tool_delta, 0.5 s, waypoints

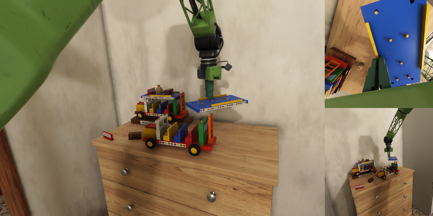R 183 204 816, 1 100 0, 30 0 -95, 4. Base. Camera 391, -2 27 96, 100 8 0

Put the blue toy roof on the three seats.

R420472505500499571496
